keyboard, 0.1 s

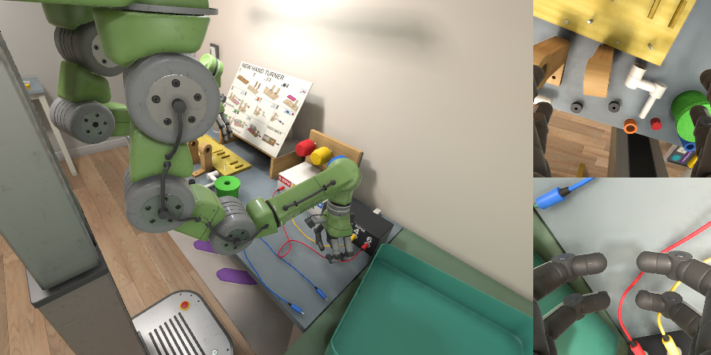R 229 580 477, 5 99 -17, -27 17 95, 21, tips 18 -18 131, 18 19 130, -18 19 131, -18 -18 130. L -189 448 966, 0 100 0, 88 0 -47, 126, tips 18 74 147, 18 -74 147, -18 -74 147, -18 74 147. Base. Camera 635, 4 56 83, 100 -7 0

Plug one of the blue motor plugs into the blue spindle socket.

R> a11 s10 i1 e4
